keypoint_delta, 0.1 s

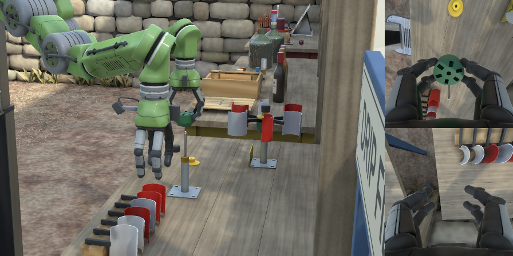R -75 447 1284, 0 100 0, 20 0 98, 61, tips 18 -39 147, 18 39 147, -18 39 147, -18 -39 147. L -18 505 1926, 0 100 1, 100 0 0, 41, tips 19 28 146, 18 -29 146, -18 -29 146, -18 29 146. Base. Camera 718, 0 27 96, 100 -1 0

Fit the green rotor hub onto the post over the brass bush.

R500500500499500496500501505t500499500i500500500m500500500r500500500 L501482451486499498516499498t499479493i500531489m500531488r500470489 B500500500
